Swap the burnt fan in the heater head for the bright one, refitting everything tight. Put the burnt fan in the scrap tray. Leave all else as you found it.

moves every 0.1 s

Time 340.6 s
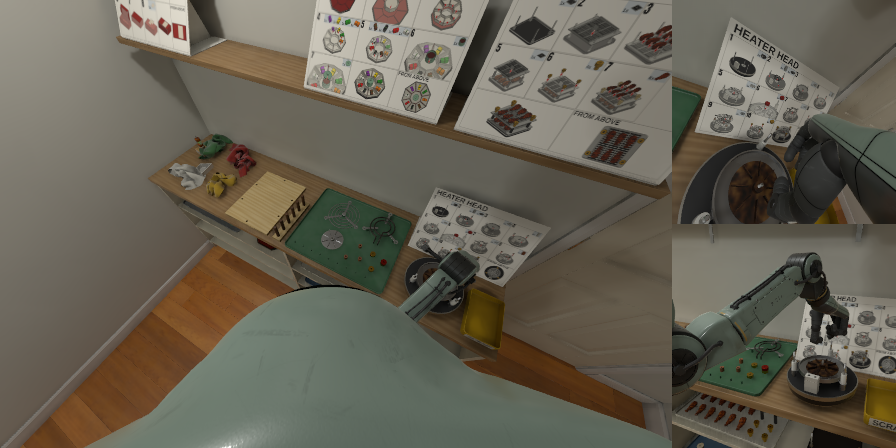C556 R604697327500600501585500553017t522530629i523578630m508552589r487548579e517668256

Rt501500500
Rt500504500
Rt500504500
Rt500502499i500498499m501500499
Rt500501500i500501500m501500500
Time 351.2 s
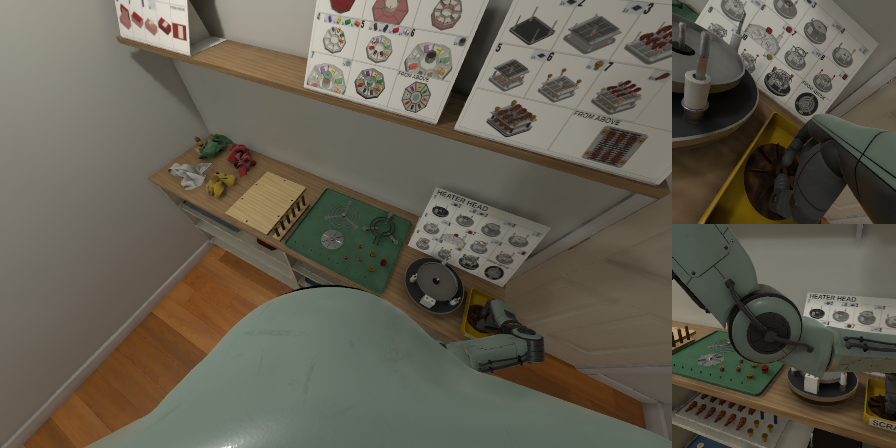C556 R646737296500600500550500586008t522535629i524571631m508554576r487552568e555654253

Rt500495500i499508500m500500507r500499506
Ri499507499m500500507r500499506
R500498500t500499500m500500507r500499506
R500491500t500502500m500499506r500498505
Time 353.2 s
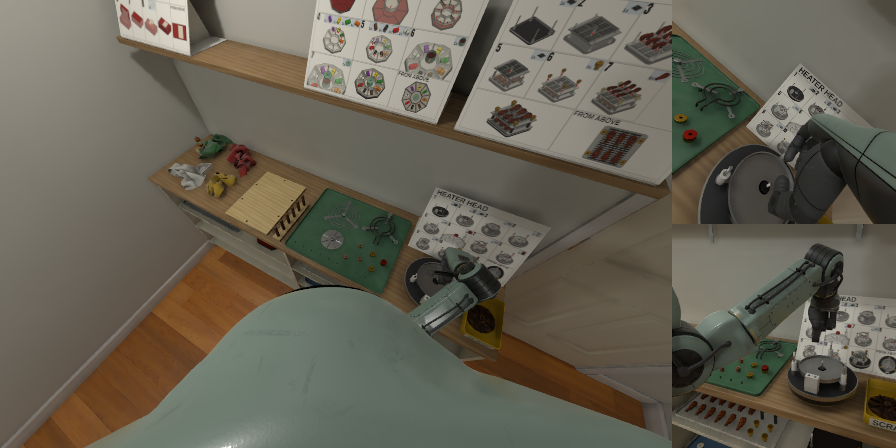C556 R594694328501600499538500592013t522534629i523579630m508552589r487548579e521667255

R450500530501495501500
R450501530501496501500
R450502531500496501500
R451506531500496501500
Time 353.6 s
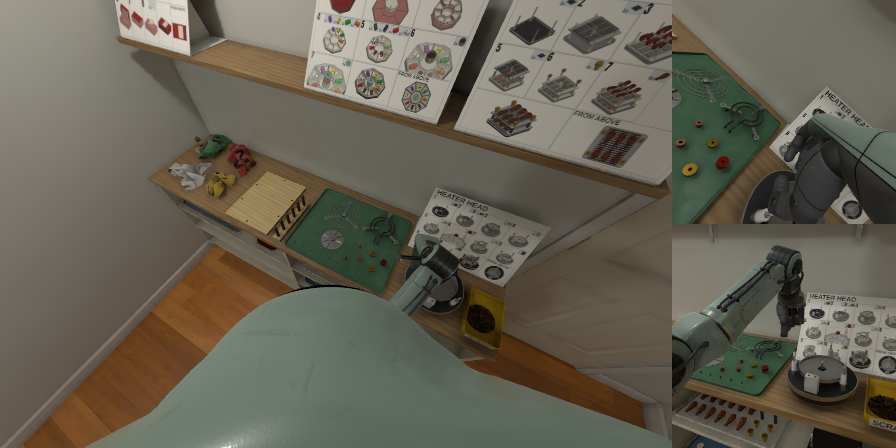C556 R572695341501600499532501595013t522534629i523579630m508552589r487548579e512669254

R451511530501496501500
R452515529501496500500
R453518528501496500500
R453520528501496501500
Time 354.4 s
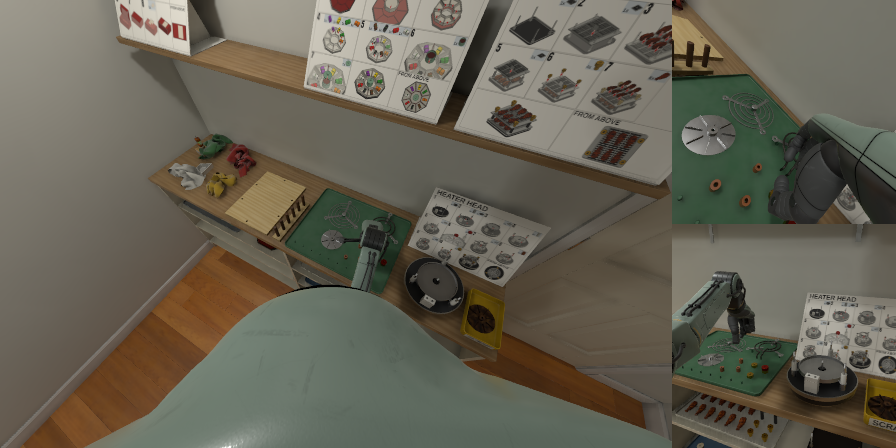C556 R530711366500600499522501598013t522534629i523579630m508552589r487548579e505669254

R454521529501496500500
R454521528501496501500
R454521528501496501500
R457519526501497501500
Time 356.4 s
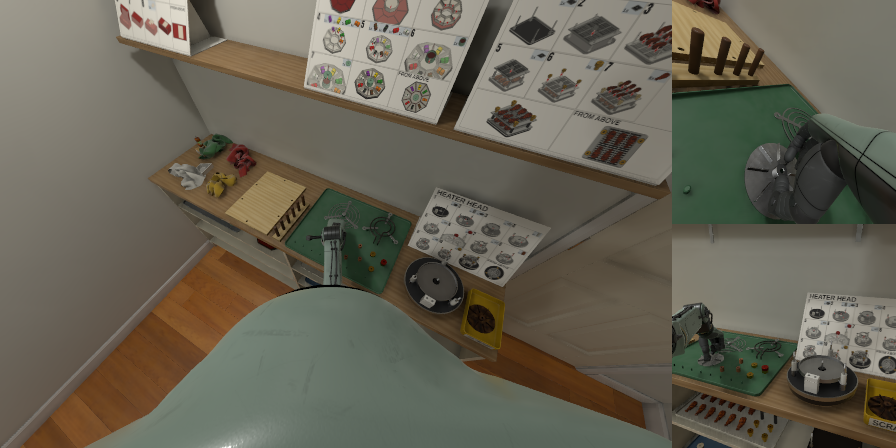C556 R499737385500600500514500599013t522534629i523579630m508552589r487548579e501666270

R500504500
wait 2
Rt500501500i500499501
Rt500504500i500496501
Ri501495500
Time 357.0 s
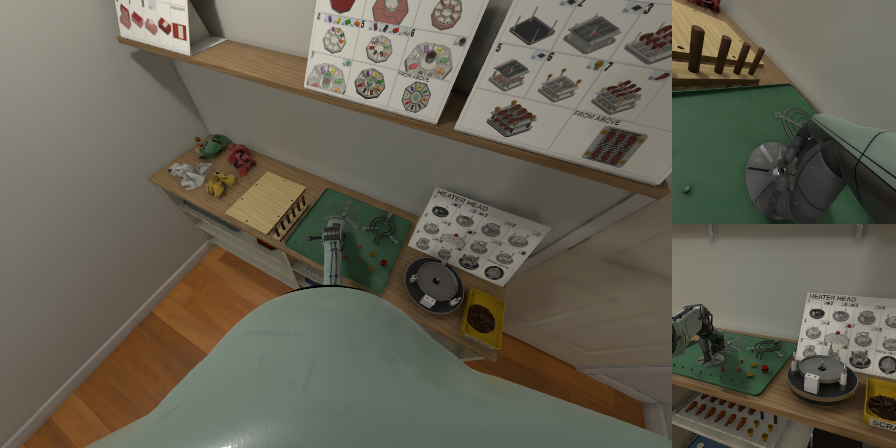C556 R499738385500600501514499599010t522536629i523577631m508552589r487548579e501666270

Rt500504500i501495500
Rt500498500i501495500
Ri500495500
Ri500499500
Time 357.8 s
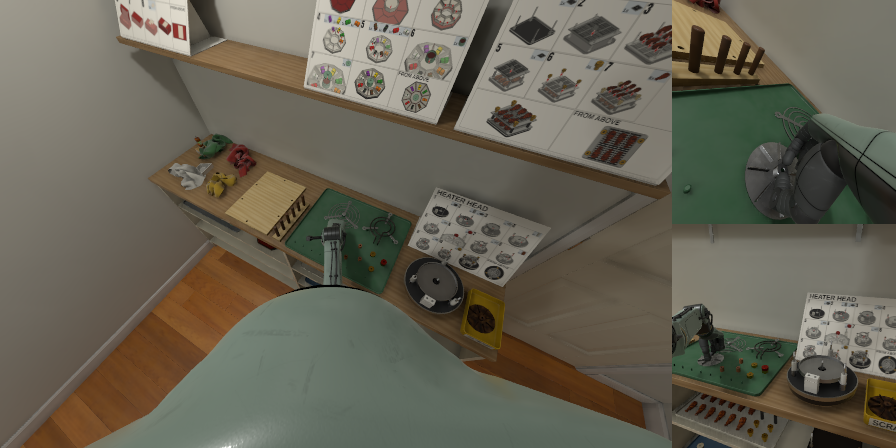C556 R499738385500600500514500599005t522537628i524570630m508552585r487548576e501666270

Rt501510496i502490495m500500496r500500497
Rt501511496i502489495m500500496r500500497
R500499500t501512495i502488494m500500496r500500497
Rm500500496r500501497
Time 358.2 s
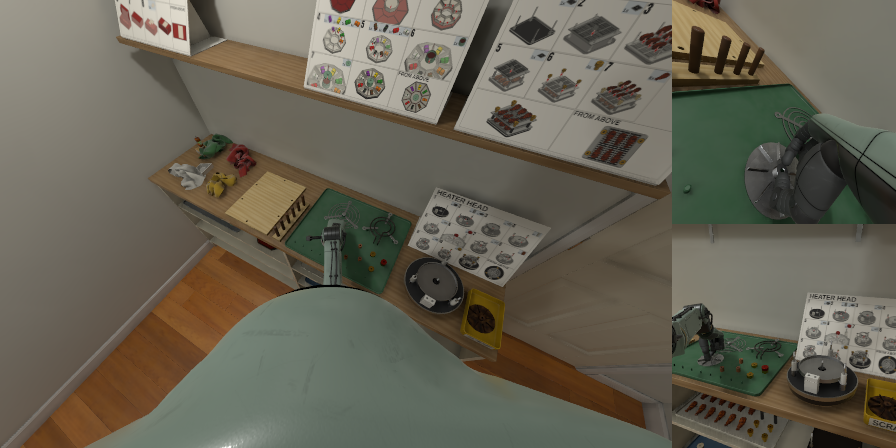C556 R499737385500600500514500599005t522538629i525570631m508553580r487548572e501666270

hold
Rm500501497r500501497
R500499500
hold
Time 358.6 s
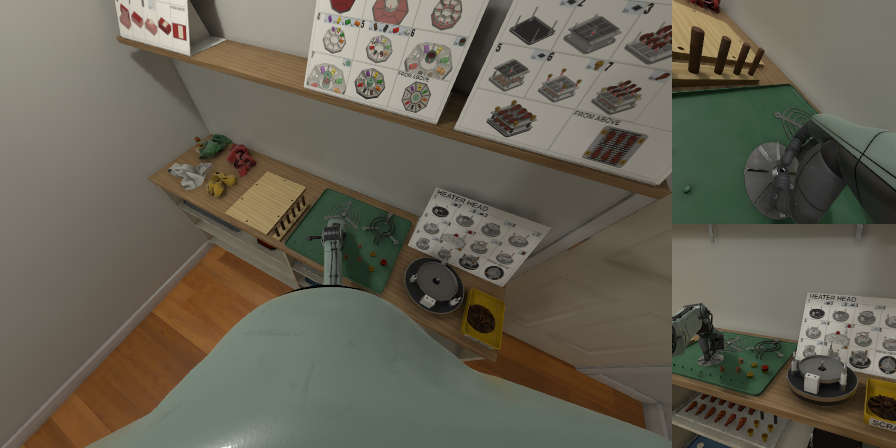C556 R499737385500600500514500599005t522538629i525570631m508554577r487550569e501666270

R500499500m500501499r499502499
R500499500
R500498500
R500498500
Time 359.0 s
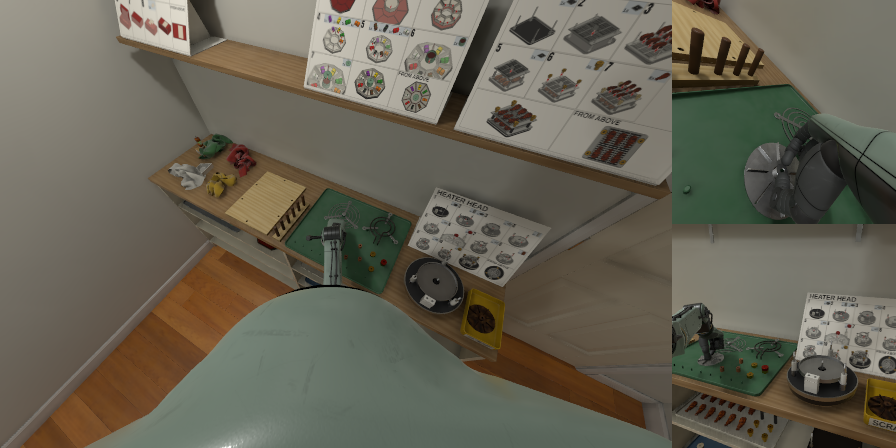C556 R499737385500600500514499599006t522538629i525570631m508554576r486552568e501666269

R500498500
hold
hold
hold
R500495500
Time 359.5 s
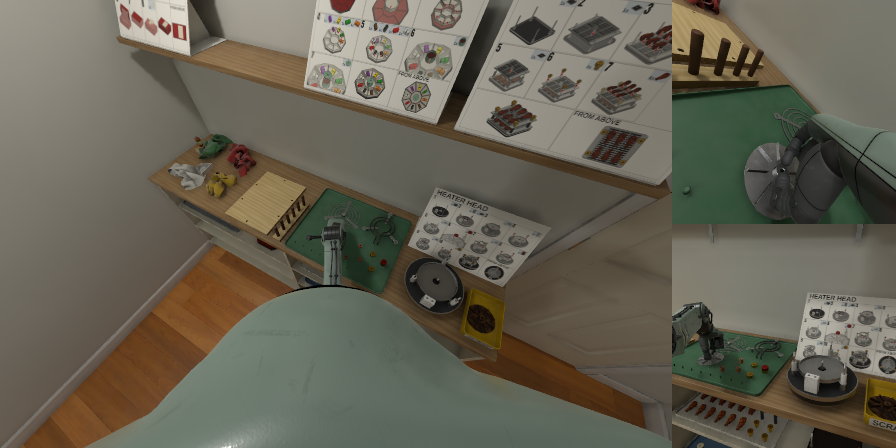C556 R499736385500600500514500599006t522538629i525570631m508554576r486552568e501666269

R500491500
R500489500
R500489500
R500488500
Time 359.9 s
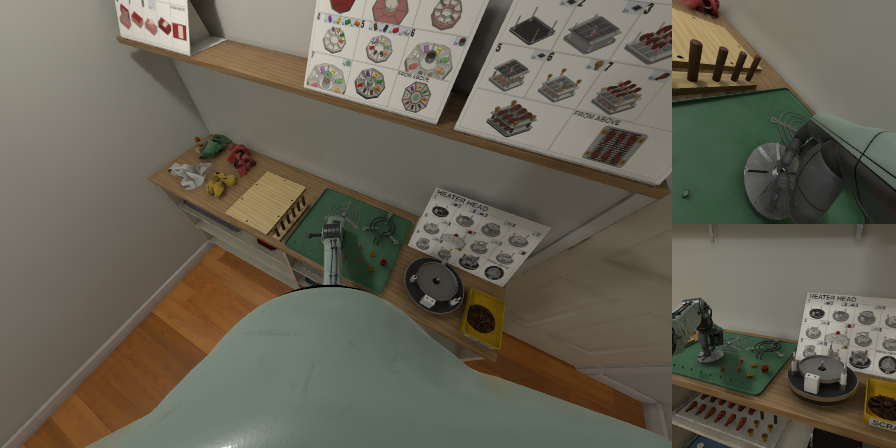C556 R499732385500600501514499599006t522538629i525570631m508554576r486552568e501666269

R500488500
R500493500499500500500
hold
R500500500
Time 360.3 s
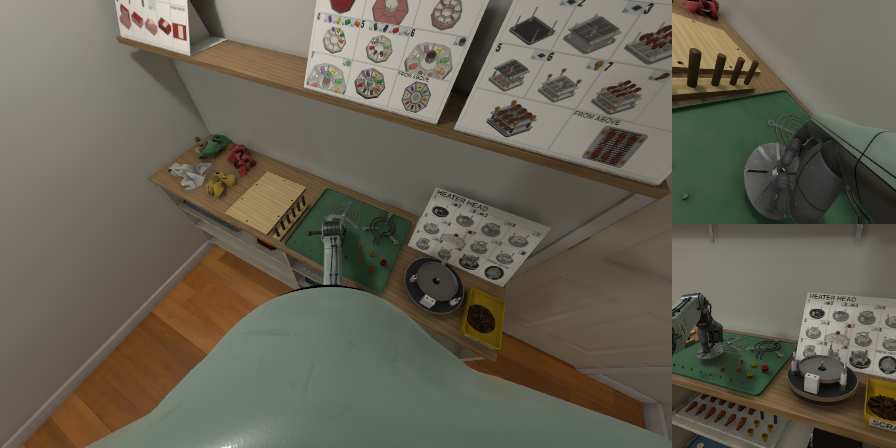C556 R499729385500600500514500599006t522538629i525570631m508554576r486552568e501666269

hold
hold
R508496495500501500500
R517491490
R527486485500502500500
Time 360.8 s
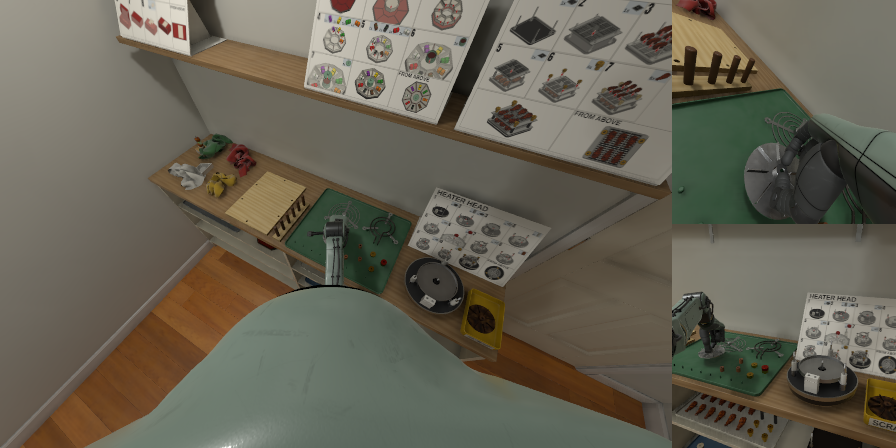C556 R503727383500600500515500599006t522538629i525570631m508554576r486552568e502667266

R536481481500503500500
R541479477500504500500
R542478476500504500500
R543478476499504500500
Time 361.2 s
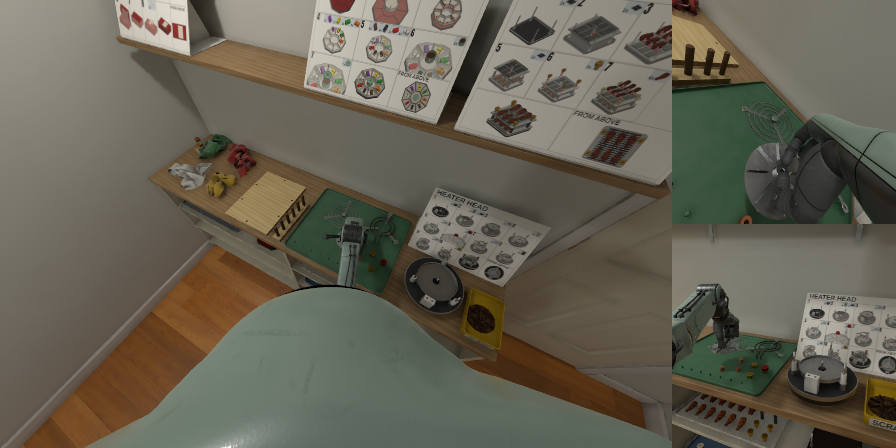C556 R519718374500600501520499598006t522538629i525570631m508554576r486552568e504668258

R543478476499503500500
R543478476499503500500
R543478476499504499500
R544478476499504499500
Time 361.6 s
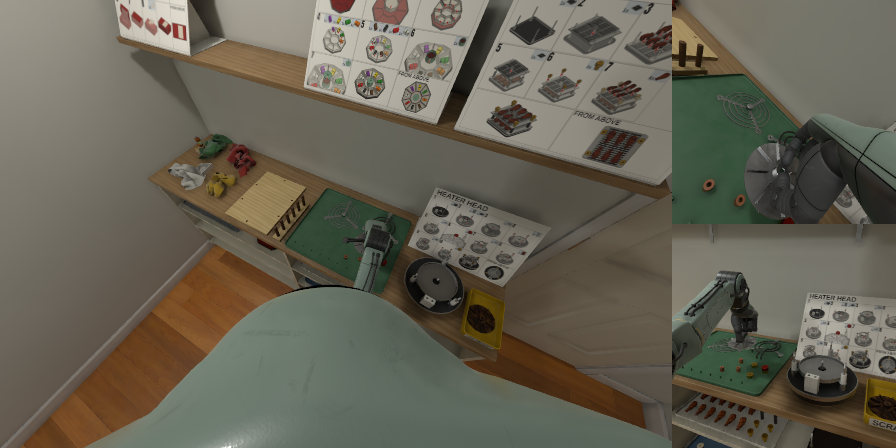C556 R538708363500600501525500597006t522538629i525570631m508554576r486552568e505669254

R543479477499504500500
R544480476500504500500
R545483476499504499500
R546488475499504499500
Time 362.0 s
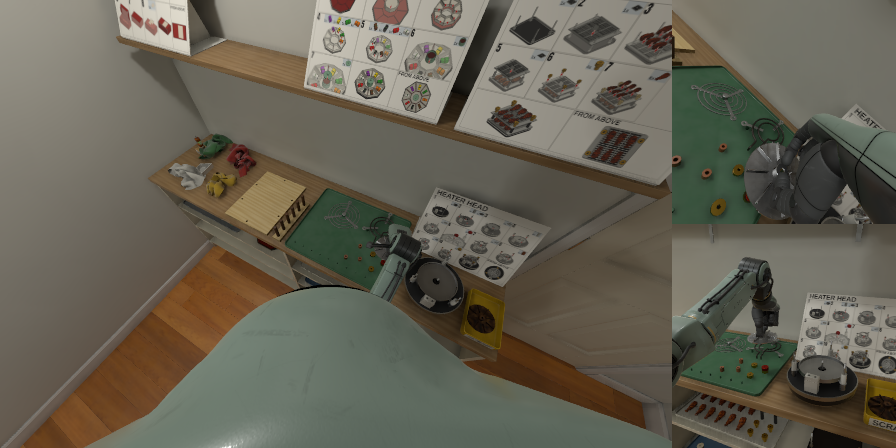C556 R558700353500600501531500595006t522538629i525570631m508554576r486552568e508669253

R547493475499504500500
R548498474499504500500
R548501474499504499500t502512495r500500499
R547502474500504499500
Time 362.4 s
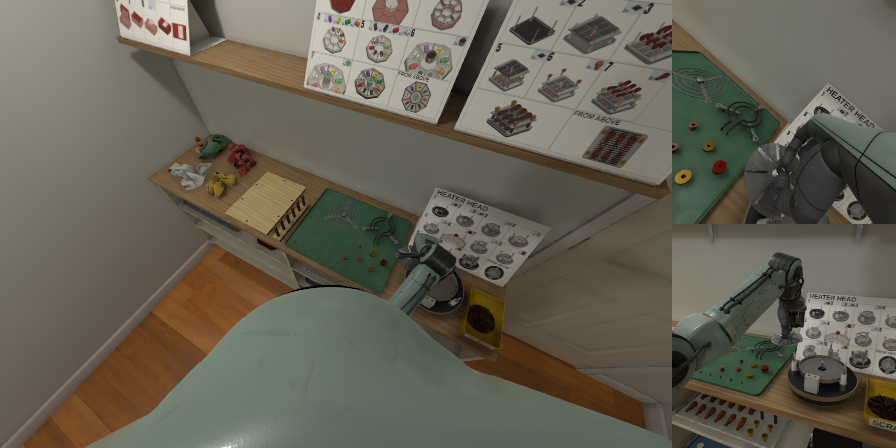C556 R578698341500600500536500593006t522538629i525570631m508554576r486552568e513668255

R546501474500504500500
R545500475499504499500
R541501477499504499500
R532501483
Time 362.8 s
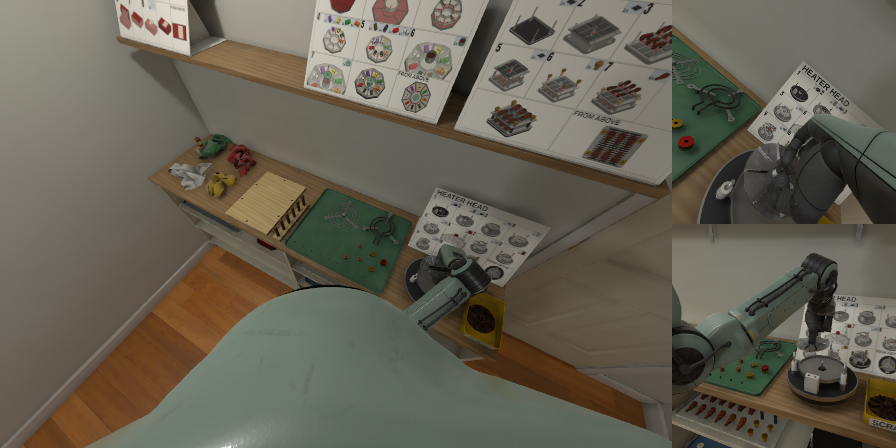C556 R598699330499600500541500591006t523538629i525570631m508554576r486552567e521667256

R521501488
R510500494500501499500
hold
hold
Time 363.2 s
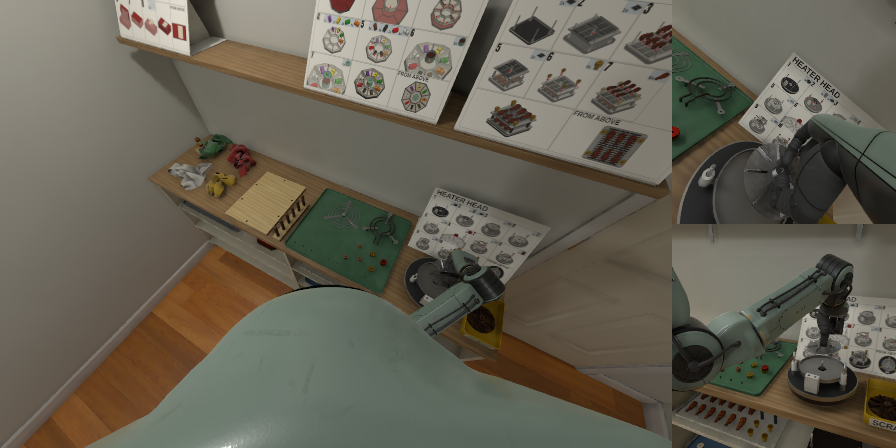C556 R604699327500600501543500591006t523538629i525570631m508554576r486552567e524666256

hold
hold
R500509500
R500518500
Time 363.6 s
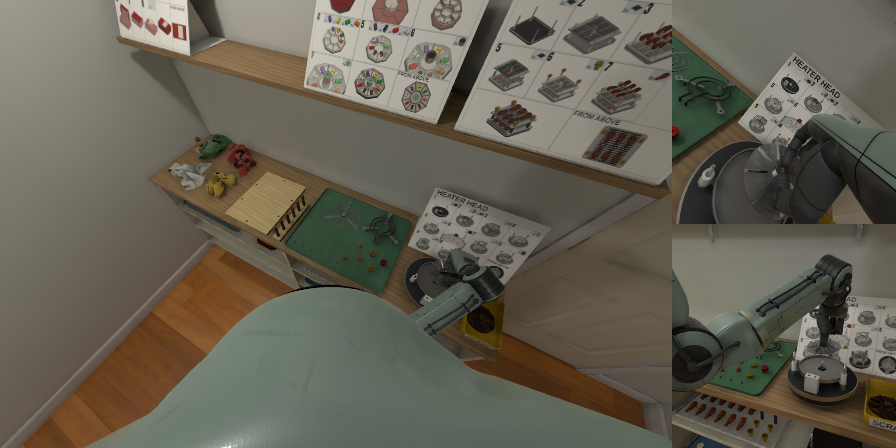C556 R604701327500600500543500590006t523538629i525570631m508554576r486552567e523666256

R499524500
R499526500
R500521500
R500512500
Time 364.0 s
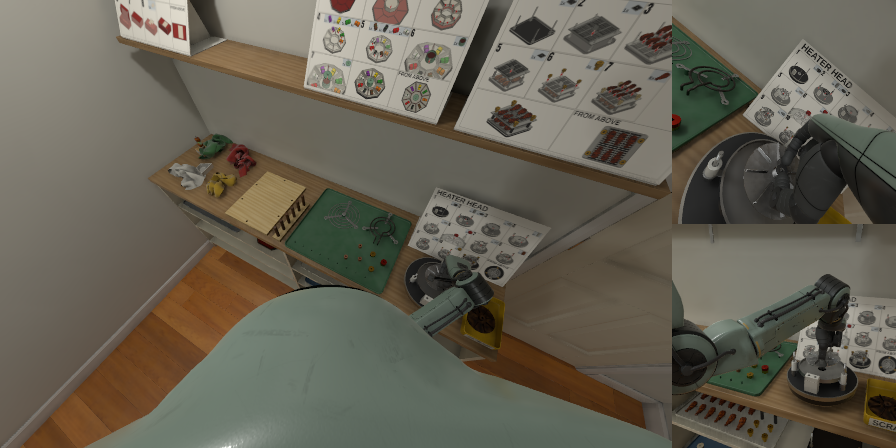C556 R604711327500600500542500591006t523538629i525570631m508554576r486552567e522667255

R500507500
R500506500
hold
R500501500
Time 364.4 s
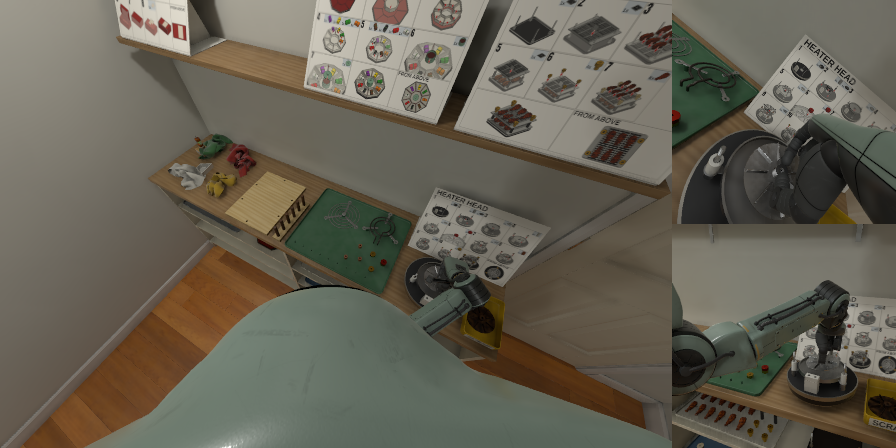C556 R604714327500600500543500590006t523538629i525570631m508554576r486552567e521667255

hold
hold
hold
R500504500
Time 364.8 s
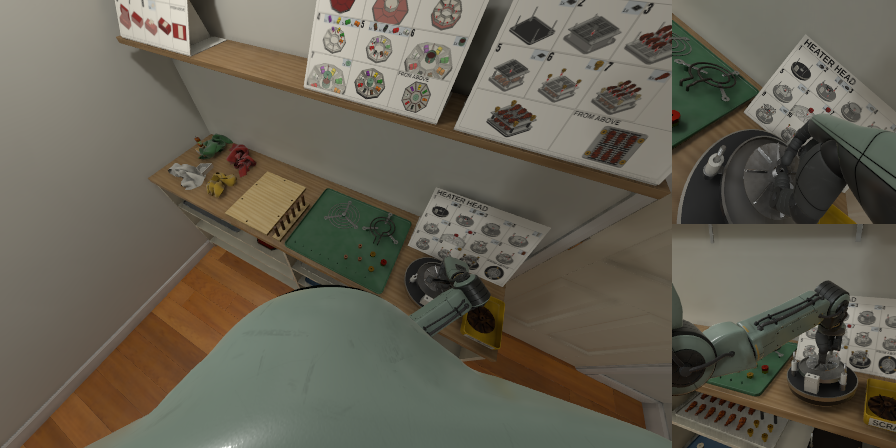C556 R604714327500600500543499590006t523538629i525570631m508554576r486552567e521667255

R500508500
R499510500
R499510500
R499508500
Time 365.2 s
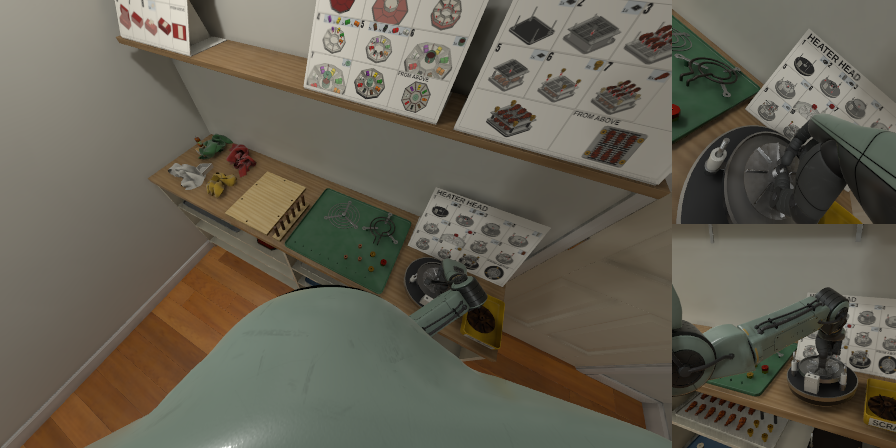C556 R604718327500600500543500591006t523538629i525570631m508554576r486552567e521667255

R499505500
R499503500
hold
hold
Rt501506497i500494497
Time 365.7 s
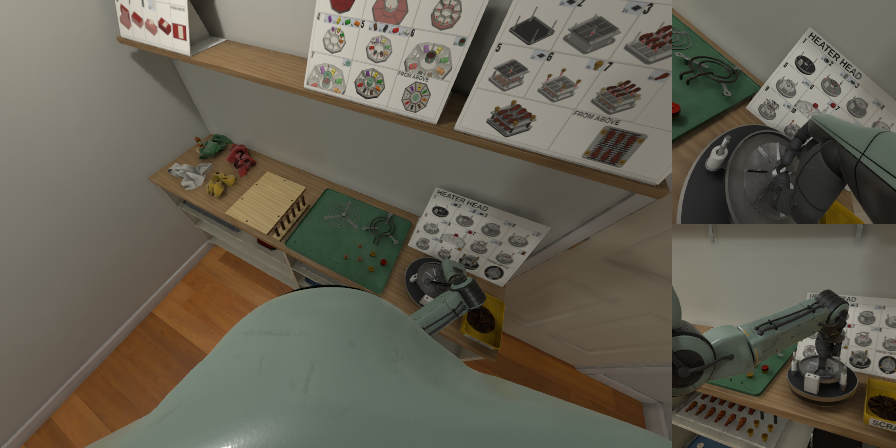C556 R604719327500600501543499590006t522538629i525570631m508554576r486552567e521667255

Rt500499500i500499500
Ri500501500
Rt500499500
Rt500498500i500502500
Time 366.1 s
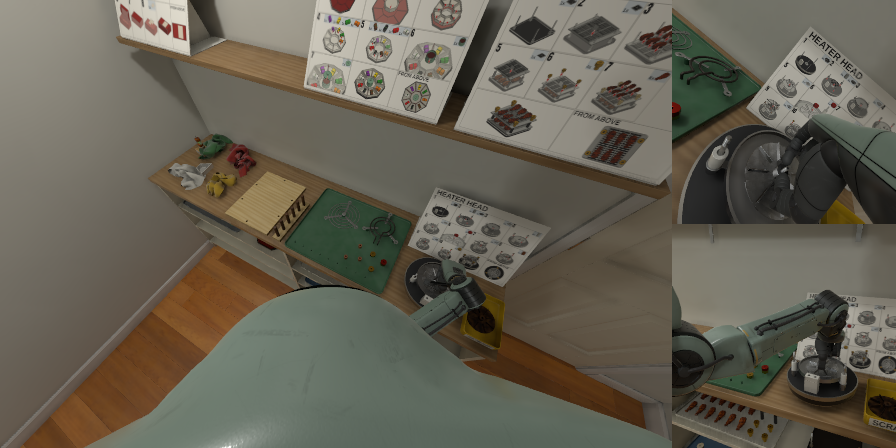C556 R604719327500600500543500590007t522537629i525571631m508554576r486552567e521667254

Ri500502500
Rt500495500i500505500m500500501r500500501
R500499500t500493501i499509500m500499506r500498506
R500493500t500494500i498509500m500500507r501497508
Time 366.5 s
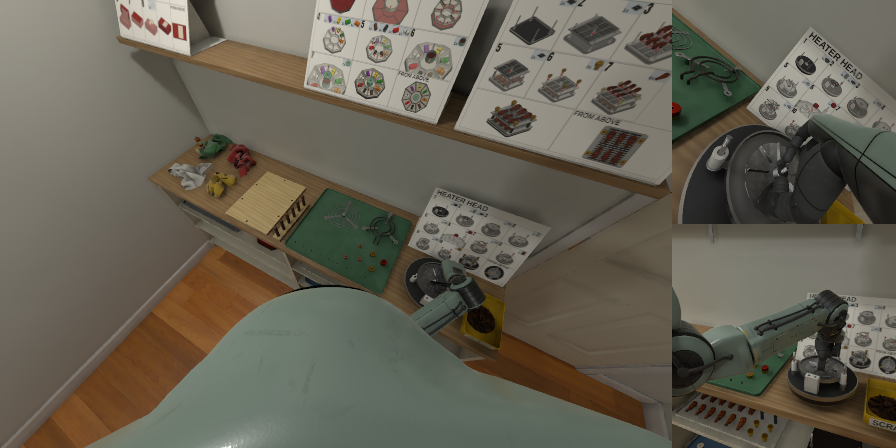C556 R603719327500600500543500590017t522530629i524578631m508554580r486550571e521667254

R500485500t500498500m500500507r501497508
R500477500m499500506r500499506
R500472500t500501500m499499505r500500504
R500470500m500499504r500500503
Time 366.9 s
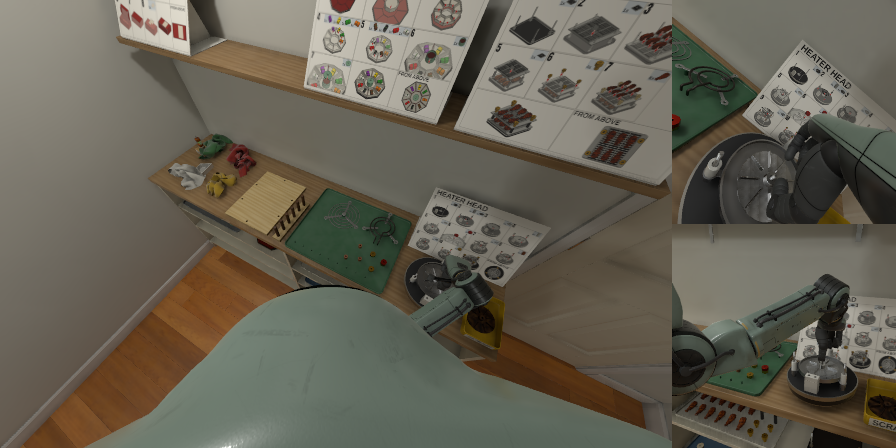C556 R603708327501600501543499590019t522530629i523582631m508553587r487548578e522667255

R501471501
R501476501r500500501
R500483500m500500501
R500492500
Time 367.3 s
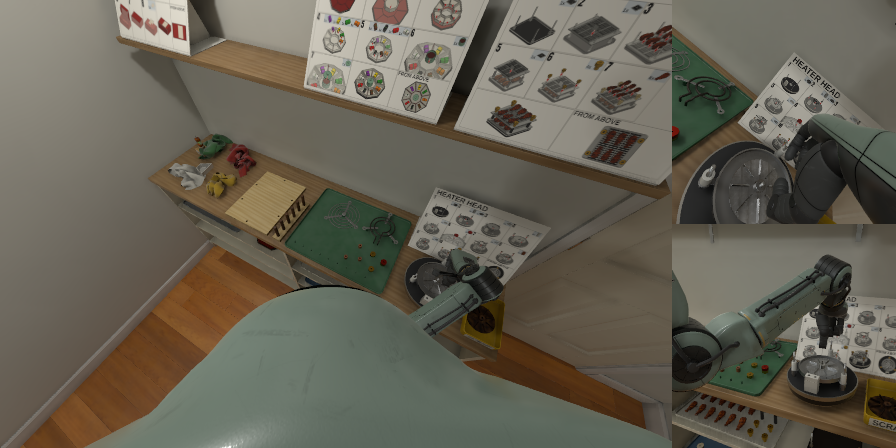C556 R604699327501600501543499590018t522530629i523582631m508553589r487548580e524666256

R500497500
hold
R500500500
hold
Rt500498505i500505507m500500505
Rt500487515i501518517m499504525
